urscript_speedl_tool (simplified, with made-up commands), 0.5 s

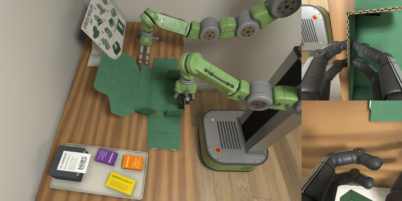R -35 839 914, -11 98 14, -10 13 -99, 63, tips 18 25 94, 18 104 128, -18 105 127, -18 22 98. L 155 805 536, 0 100 0, -100 0 7, 0, tips 19 5 145, 18 -8 146, -18 -7 145, -18 5 145. Base. Camera 867, 0 83 55, 100 0 0

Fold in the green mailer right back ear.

right: speedl(in_tool([0.045, 0.055, -0.025, 0.06, -0.02, 0.00]), a=5)
right: rq_move(128)
right: set_thumb([0.000, 0.000, 0.000])
right: set_index([0.000, 0.000, -0.002])
right: set_middle([0.000, 0.000, 0.000])
right: set_ring([0.000, 0.000, 0.000])
left: speedl(in_tool([0.000, -0.001, 0.000, 0.00, 0.00, 0.00]), a=5)
left: rq_move(255)
left: set_thumb([0.000, 0.000, 0.000])
left: set_index([0.000, 0.000, 0.000])
left: set_middle([0.000, 0.000, 0.000])
left: set_ring([0.000, 0.000, 0.000])
set_base([0.000, 0.000, 0.000])
